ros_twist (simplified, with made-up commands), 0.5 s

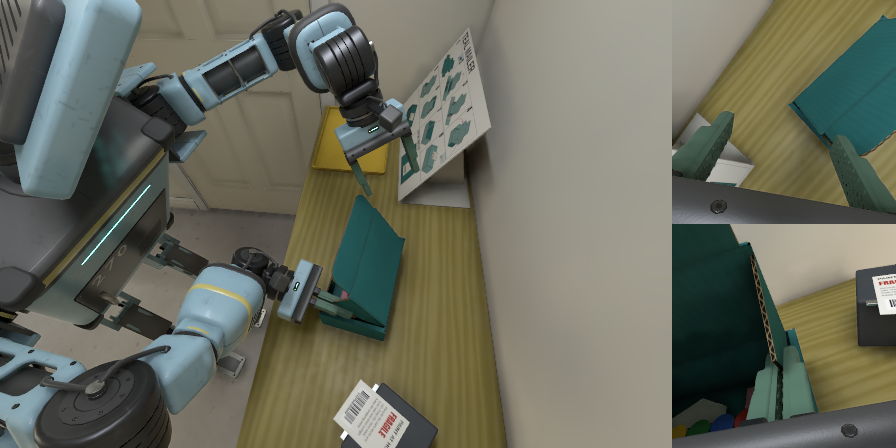R 575 17 92, 97 -3 -23, -3 -100 -3, 2. L 598 230 253, 44 -14 -89, -77 -57 -29, 84. Base. Camera 641 -152 668, -21 51 -83, 95 31 -5

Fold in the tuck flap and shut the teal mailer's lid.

right_twist: {linear: {x: 0.000, y: 0.000, z: 0.000}, angular: {x: 0.00, y: 0.00, z: 0.00}}
right_gripper: {position: 0.000}
left_twist: {linear: {x: 0.018, y: -0.100, z: -0.006}, angular: {x: 0.36, y: 0.23, z: -0.57}}
left_gripper: {position: 0.090}
cmd_vel: {linear: {x: 0.000, y: 0.000}, angular: {z: 0.000}}
